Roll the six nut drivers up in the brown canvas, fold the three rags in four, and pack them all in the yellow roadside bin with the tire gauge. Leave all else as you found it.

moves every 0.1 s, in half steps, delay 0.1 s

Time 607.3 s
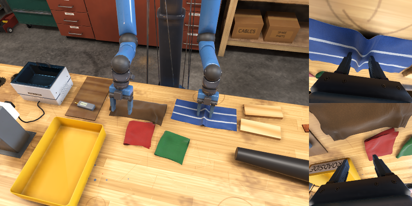C551 R455705401491594467597501474071e460677496 L554729410491594466597500476049e565685509

L500504500502500499495
hold
hold
L500504500500500500495
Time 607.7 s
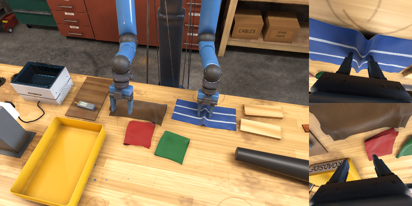C551 R455705401491594467597501475071e460677496 L554729410492594467597500476044e565685508

hold
hold
L501504502500500500495
hold
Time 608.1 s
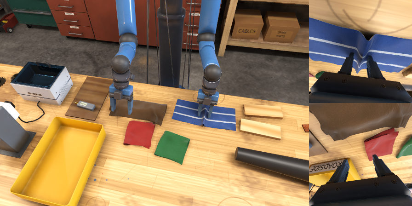C551 R455705401491594467597501474071e460677496 L554729410492594467597500476035e565685508

hold
hold
L501504502502500499495
hold
hold
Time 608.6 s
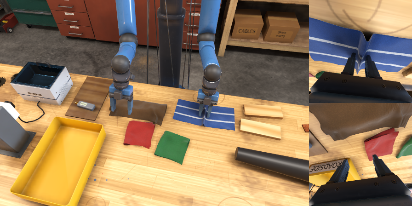C551 R455705401491594467597501474071e460677496 L554729410492594467597500476030e565685508

hold
L500504500500500500495
hold
hold
